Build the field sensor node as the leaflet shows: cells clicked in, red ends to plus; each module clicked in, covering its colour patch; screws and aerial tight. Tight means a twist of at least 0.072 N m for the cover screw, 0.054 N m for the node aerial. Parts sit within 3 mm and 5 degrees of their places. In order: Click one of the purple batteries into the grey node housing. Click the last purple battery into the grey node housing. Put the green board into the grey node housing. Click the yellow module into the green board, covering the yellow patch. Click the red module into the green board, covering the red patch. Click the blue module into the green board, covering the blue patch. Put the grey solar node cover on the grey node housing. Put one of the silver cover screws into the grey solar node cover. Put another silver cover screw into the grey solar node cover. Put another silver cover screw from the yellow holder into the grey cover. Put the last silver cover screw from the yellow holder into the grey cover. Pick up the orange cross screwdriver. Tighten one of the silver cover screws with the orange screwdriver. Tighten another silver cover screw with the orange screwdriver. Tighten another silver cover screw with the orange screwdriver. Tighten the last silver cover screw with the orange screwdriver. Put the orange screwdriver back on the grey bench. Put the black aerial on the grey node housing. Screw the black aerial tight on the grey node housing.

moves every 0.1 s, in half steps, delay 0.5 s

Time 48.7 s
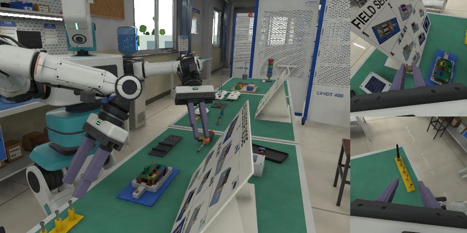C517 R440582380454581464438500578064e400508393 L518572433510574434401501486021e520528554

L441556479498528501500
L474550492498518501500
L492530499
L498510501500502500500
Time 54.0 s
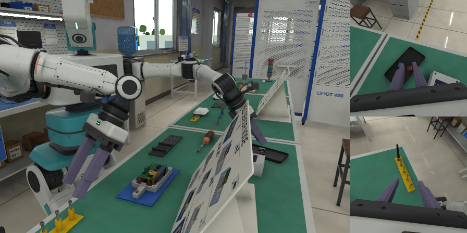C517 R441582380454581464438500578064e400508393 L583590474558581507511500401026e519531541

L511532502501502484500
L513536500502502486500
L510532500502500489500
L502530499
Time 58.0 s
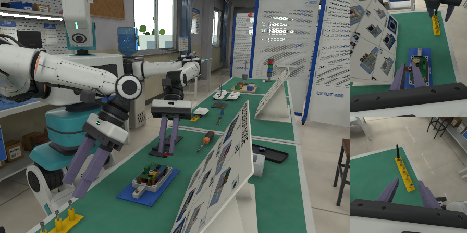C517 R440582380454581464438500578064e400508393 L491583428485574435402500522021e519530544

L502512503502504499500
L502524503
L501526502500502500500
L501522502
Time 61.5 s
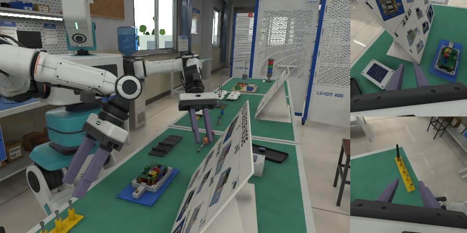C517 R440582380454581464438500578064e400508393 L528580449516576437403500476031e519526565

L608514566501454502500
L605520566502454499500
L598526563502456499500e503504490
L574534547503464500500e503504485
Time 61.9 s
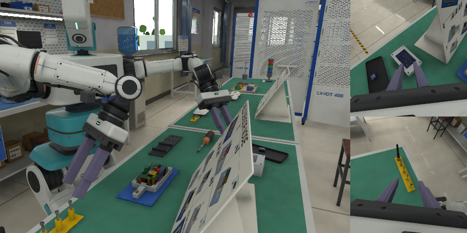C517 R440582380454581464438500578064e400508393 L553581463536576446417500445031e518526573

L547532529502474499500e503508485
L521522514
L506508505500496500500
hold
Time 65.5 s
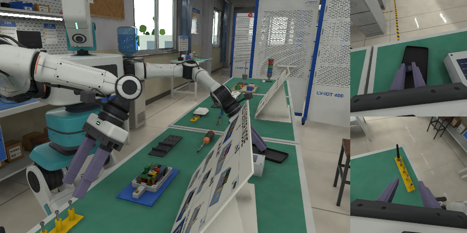C517 R440582380454581464438500578064e400508393 L588601482561574472459500409021e519535569

L395468442501546502500
L392476441501546502500
L391478442500548500500
L388482442500548500500e501492494
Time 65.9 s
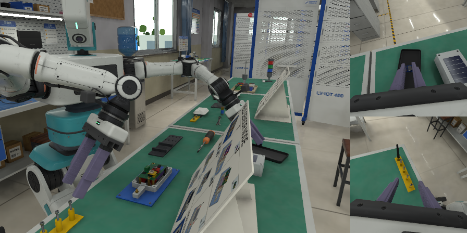C517 R440582380454581464438499578064e400508393 L582592478558574465448500415021e519532572

L388484442500548503500e502488486
L388488442500548503500e504494479
L386490443500548500500e505496471
L386492446500546500500e505496461
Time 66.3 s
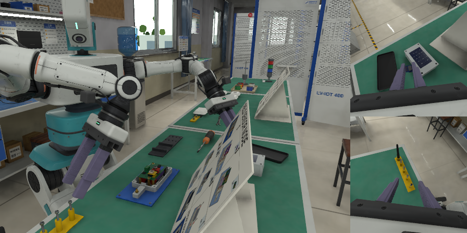C517 R440582380454581464438499578064e400508393 L558585466542574448422501438021e518529575

L388494445498546501500e506500458
L388498445498548501500e506504448
L387502448500548500500e505508444
L388510449500546500500e503514438
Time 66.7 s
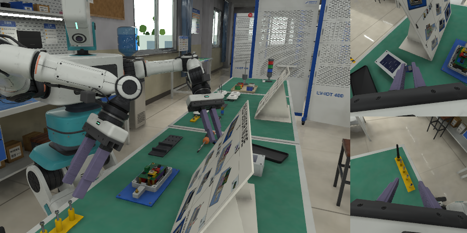C517 R441582380454581464438500578064e400508393 L533582453520574436404501471021e518527572

L396518453501544502500e499514433
L425528467500534503500
L457534483498522501500
L482522493
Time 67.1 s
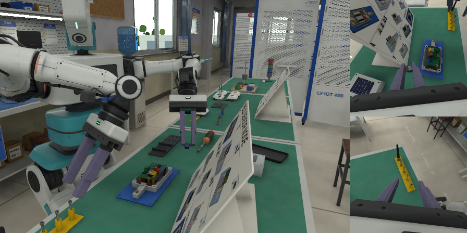C517 R440582380454581464438500578064e400508393 L508581441496574433400501507021e520527562

L497508500500502500500
hold
hold
hold
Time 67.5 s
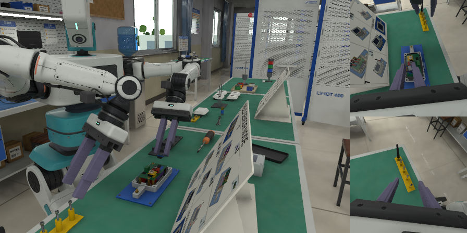C517 R440582380454581464438500578064e400508393 L488586432476574437406500535021e520530548

hold
L503512500
L504524499
L503526498
L502520499
L500518500499500498500
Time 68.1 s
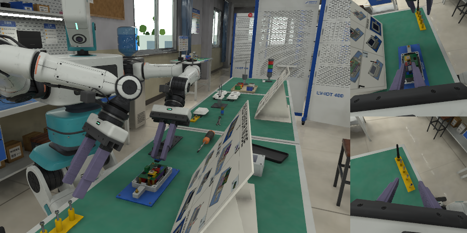C517 R440582380454581464438500578064e400508393 L487588432475574438407500538021e520532547

L501520502
hold
L501514502
hold
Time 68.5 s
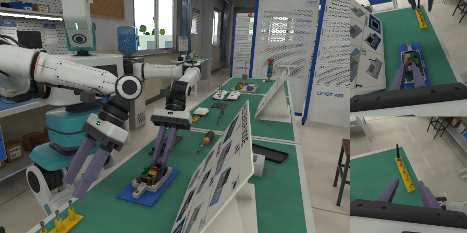C517 R441582380454581464438500578064e400508393 L488592432475574438407500538021e520534547

hold
L501506502
L501502502503500500515
L501500502503500500506
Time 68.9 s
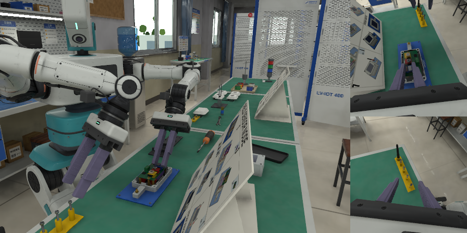C517 R440582380454581464438500578064e400508393 L488594432475573437407501538021e520536547

hold
hold
hold
hold
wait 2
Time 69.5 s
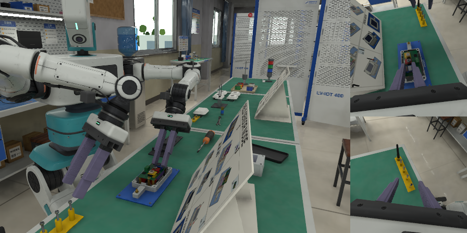C517 R440582380454581464438500578064e400508393 L488594432475574438407500538021e520535547

L498480501
L499458508500494500500
L506450538500474500500
L517452568500454500540
L550458575500444500540
L586470570500438500540
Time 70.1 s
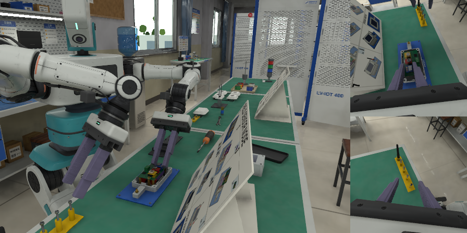C517 R440582380454581464438500578064e400508393 L488594432475574438407500538027e520535547

L609482558501438502540e493484560
L619488548501438502540
L625496538500436500540
L627502529500436500526
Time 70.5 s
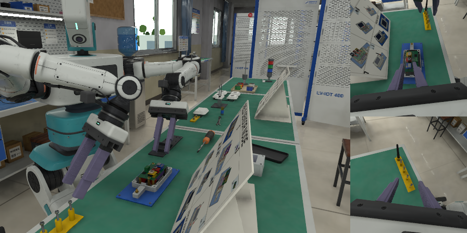C517 R440582380454581464438499578064e400508393 L489584440487574434402501519027e520527556

L629510517502438499500e504498472
L627516509502438499500e505496451
L622522495500436500500
L611530484500440500500
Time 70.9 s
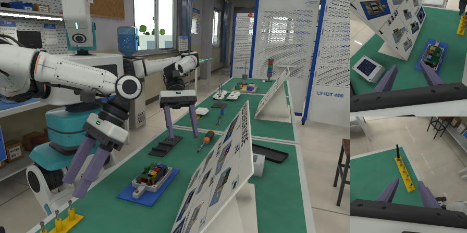C517 R440582380454581464438500578064e400508393 L511578453518574435404500473082e518523569

L582530475502452499500
L551526474502464499500
L522516483500480500500
hold
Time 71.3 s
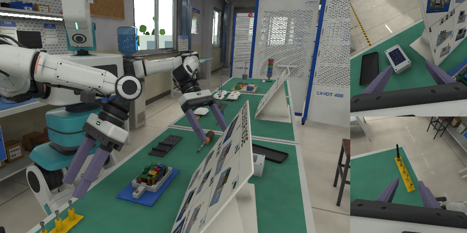C517 R440582380454581464438500578064e400508393 L540580458546574451427500431108e519524565

hold
L499502498
L500504497
L506516491502502499500
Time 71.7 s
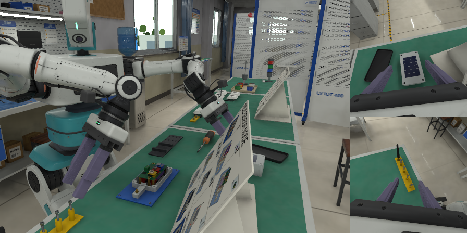C517 R441582380454581464438500578064e400508393 L559586453561574472458500409108e519527547

L512528486502504499500
L510532487
L505530494
L503530498
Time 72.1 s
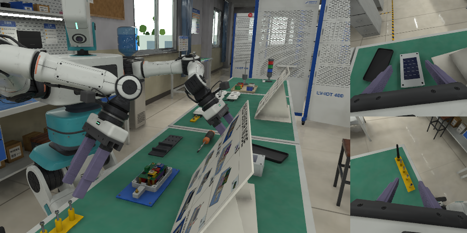C517 R440582380454581464438500578064e400508393 L559586452561574473461500408108e519527545

L502528499e499506496
L500524500
L500518500
L498512501
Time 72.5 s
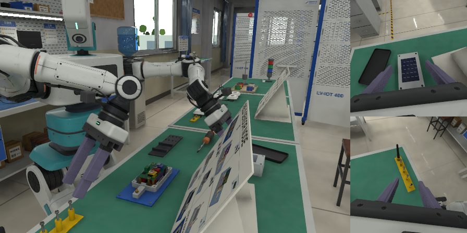C517 R441582380454581464438500578064e400508393 L561591450561574473459501409108e519530543

hold
L500500500
L500500500500500500460
L500500500500500500460
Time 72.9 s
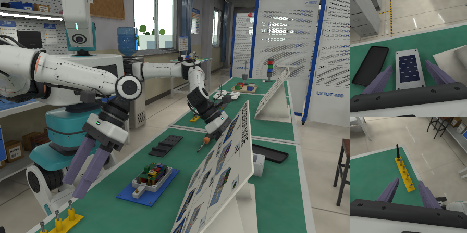C517 R440582380454581464438499578064e400508393 L561598450561574473459501409108e519532542

L500500500500500500460
L500500500500500500460
L500500500500500500460
L500500500500500500490
L500500500500500500490
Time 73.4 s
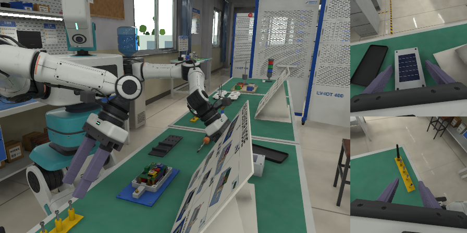C517 R440582380454581464438500578064e400508393 L561599450561574473459501409108e519533541

L500500500500500500490
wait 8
L500480500
L495460504500504503500
L466452518506520511500
L433456534512538519500
L407460530513548520500
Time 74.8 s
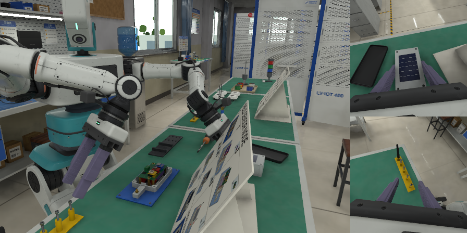C517 R440582380454581464438500578064e400508393 L561599450562574473459501409079e519533541

L391464518515554519500
L381468505515556513500e497472525
L378472495513556510500e496474508
L378476485509554506500
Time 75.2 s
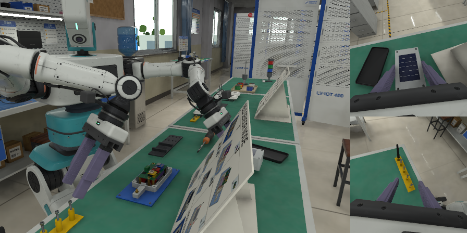C517 R440582380454581464438499578064e400508393 L558592452557577470453501412079e519529546

L379478476505556504500
L382482467498556501500
L384484460493556500500
L387490450487556500500
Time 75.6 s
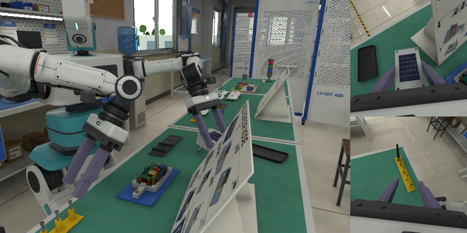C517 R441582380454581464438499578064e400508393 L535584456533586461422501437079e519523557

L394496440483554501500e499514463
L410506425478554501500
L434518417475552504500
L469526430478538507500
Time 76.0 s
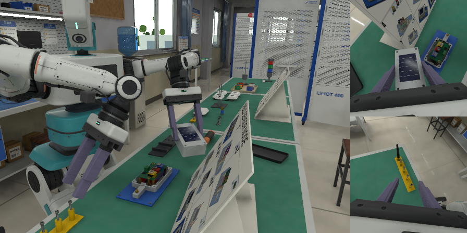C517 R440582380454581464438499578064e400508393 L509579451513588455403501474079e519521555

L498526454484524505500
L507516480491512502500
L504506495
hold
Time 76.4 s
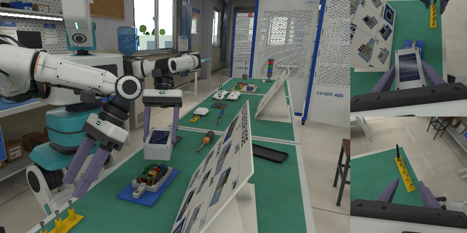C517 R440582380454581464438500578064e400508393 L486579438491582444401501517079e519525546

hold
L502512499500498503500
L502524499
L501530502
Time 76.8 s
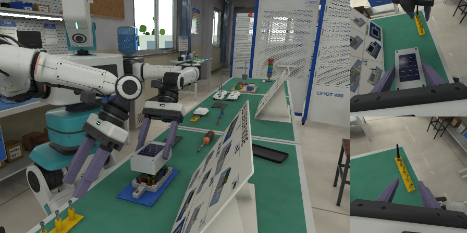C517 R441582380454581464438500578064e400508393 L482584427476574438407501538079e519535542

L500528500
L500526500
L500522500
L500518500
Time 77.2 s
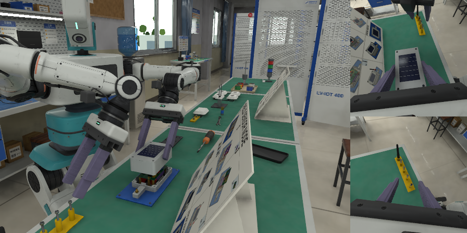C517 R440582380454581464438500578064e400508393 L482585427476574437407501537079e519535542

L500514500
L498508501
L498506501
hold
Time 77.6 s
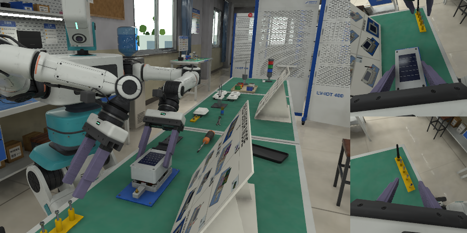C517 R440582380454581464438500578064e400508393 L482591427476574437407500537079e519539542

hold
L498504501
L498502501500500500515
L498500501
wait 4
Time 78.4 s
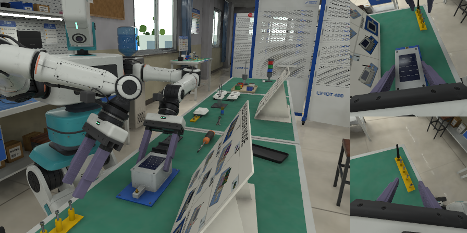C517 R440582380454581464438500578064e400508393 L482594427476574437407501537079e519540542

hold
hold
R502500499503480498460 L500480500
R502502496507458492460 L500458500
R504502495512440489460e468496491 L501442502500496500500e501464502
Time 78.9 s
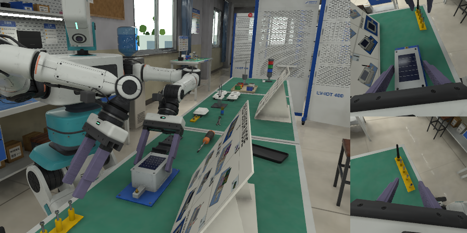C517 R440582380454581464438500578064e400508393 L482594427476574437407501537094e519540542

R505502496516426491460 L506432505500492500500
R503500498518418491500 L516418521501486502500
R503500500520418493500 L525408539503482500500
R502500503520418497500 L534412555502480499500
R502500506521418501500 L541420564502480499500
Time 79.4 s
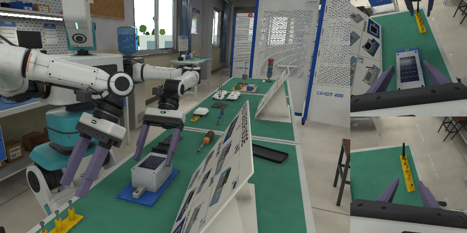C517 R441582379465584458422499563051e395507392 L482587427476574437407501536094e519538542

R499500506519418505500 L545428572503480500500
R498500507518418507500e443524501 L545434576501480502500e491468577
R495502506517418509500 L548438579501480502500
R492502506515416513500 L550442582503480500500
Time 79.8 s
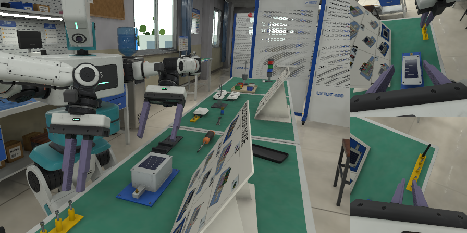C517 R442583379497591459400500506022e375509387 L487569433484574435403500525094e519528547

R491502504512416516500 L553448586503480500500
R491500504511418517500 L553450586503480500500
R488502504507418520500e520494497 L552452588503480500500
R488504504505420519500e526488498 L553456590503480500500
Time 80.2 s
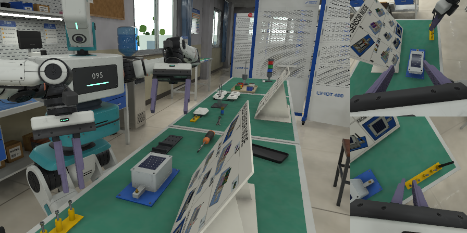C517 R441583381514596478416500445022e358515386 L497553450494575434400500509094e518520563

R491502502502432516500 L555460592503480500500
R493502500500450513500 L556462593503480500500
R497502500500474507500 L556466593503480500500
R500502500 L557472595503478500500
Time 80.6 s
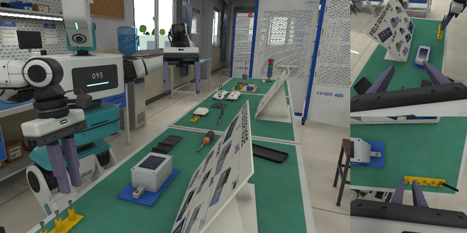C517 R439583382511599496466500406022e357518386 L508541469504575434400500493094e515518580

L558478596503478500500
L555486592501480502500
L543502570500484500500
L528516544502488499500
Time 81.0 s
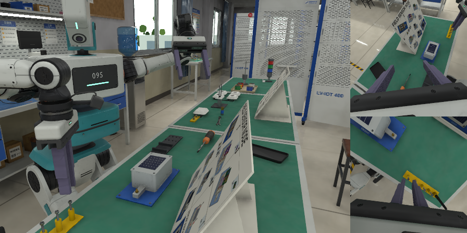C517 R437583382500600500511500401022e362516385 L520531489514576436402500478094e509519595

L513514520
L505506506
hold
hold
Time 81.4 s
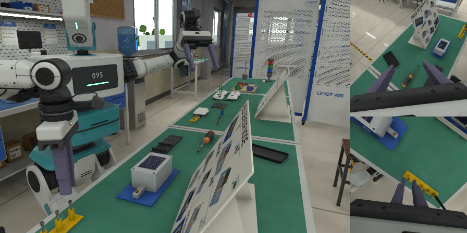C517 R437584382500600500512500401022e362516385 L532527509523576439407499463094e502524605

R500514500500498500500
R498528501
R498532501
R500528500497500500500
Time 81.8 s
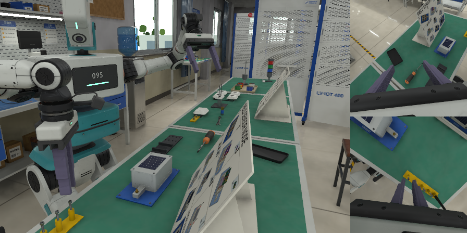C517 R437584382500600500511500401022e362516385 L534530514526576441408500460094e500526609

R500524500
R500520500500500500500
R500510500
hold
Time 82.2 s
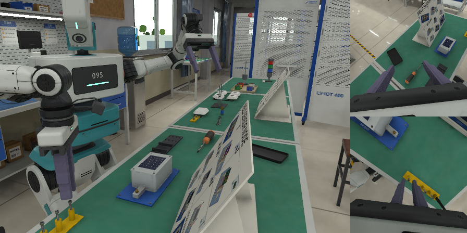C517 R437588382500600500512500401022e362518385 L534530514526577441408500460094e500526609

R500500500500500500478
hold
hold
hold
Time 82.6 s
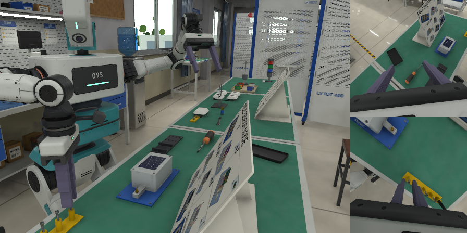C517 R437592382500600500512500401022e362519385 L534530514526577441408500460094e500526609

hold
hold
R501480502
R501460502
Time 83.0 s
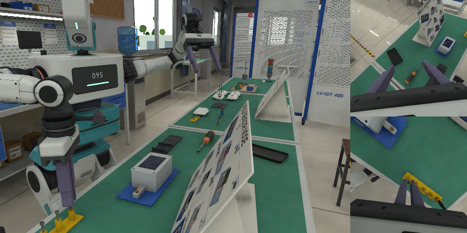C517 R437592382500600500512500401008e362519385 L534530514526576441408500460094e500526609

R501448502500494500500
R504444505500482500500e505474506
R523444523500452500500
R543448543500420500500
R557460555498406501500 L500500500
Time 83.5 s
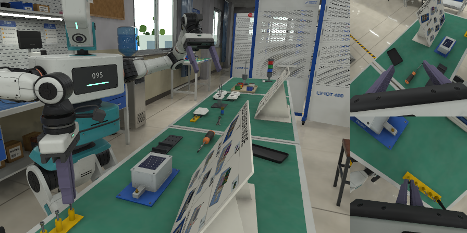C517 R437589382500600500512500401008e362519385 L534530514526577441408500460094e500526609

R562470558498404501500
R564478562501402502500e571480511
R564482564501402502500e571482514
R564484564500402500500e571488517
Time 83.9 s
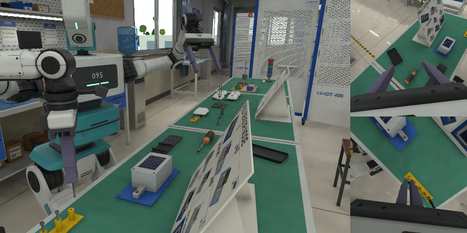C517 R441577386501600500539499408008e364514386 L534530514526577441408500460094e500526609

R566486563500402497500e570492519
R566488563502402499500
R566492563500402500500
R567494565499402498500
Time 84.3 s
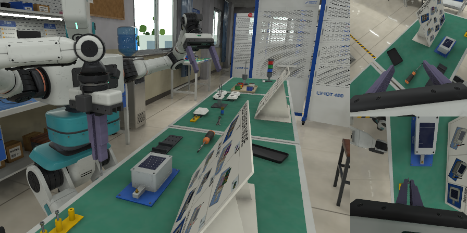C517 R455571399499600499591500459008e379509387 L534530514526577441408500460094e500526609

R567496565499402498500
R564500564500402500500e573504543
R566504563500402500500e568506546
R566512563500402497500e566514548
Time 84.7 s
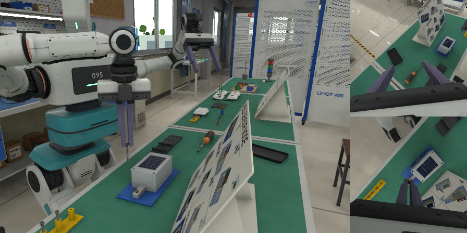C517 R469568414500600500594500534008e396507392 L534530514526577441408500460094e500526609

R560522560500406497500e560520545
R542532541499428498500
R523534520499454498500
R509522506502478499500
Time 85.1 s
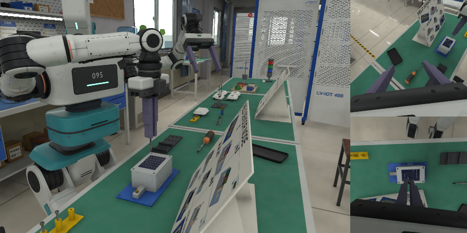C517 R484567428499600500545500589008e413509400 L534530514526577441408500460094e500526609

hold
hold
hold
R500506500500498500500
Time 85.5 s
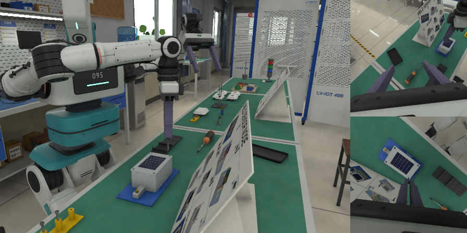C517 R495573439500600500485500599008e426513410 L534530514526576441408500460094e500526609

R500514500
R499520498
R500522500
R500530500
R500536500
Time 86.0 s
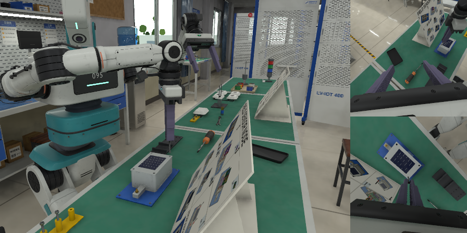C517 R496574439500600500479500598008e427514410 L534530514526576441408500460094e500526609

R502538499
R502534499
R500528500
R500518500499500498500
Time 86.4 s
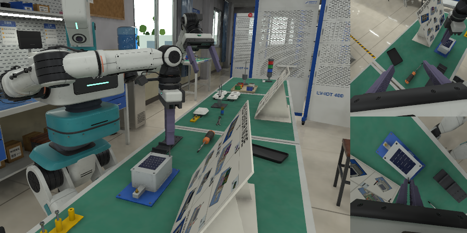C517 R496578439500600501478500598008e427516409 L534530514526576441408500460094e500526609

R500510500
hold
hold
R498502501501548502500
